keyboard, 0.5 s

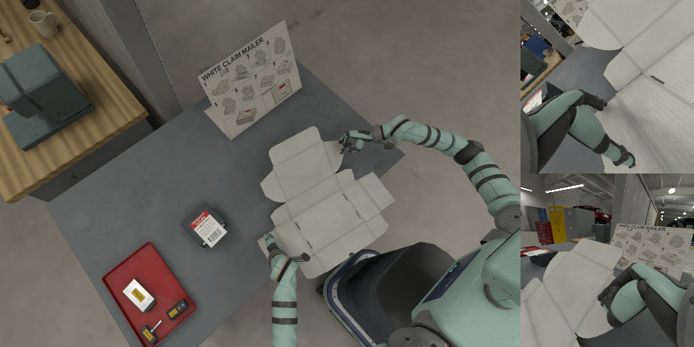R 301 937 448, -48 73 -48, -79 -13 60, 0, tips 17 37 68, 15 39 104, 5 37 62. L 61 1059 123, 17 99 0, 54 -10 -83, 81, tips 13 10 103, 18 -89 104, 4 -90 105. Base. Camera 1887, 0 93 36, 100 0 0

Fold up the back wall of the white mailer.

R> d11 f78 s82 i14 e10 l4 L> f9
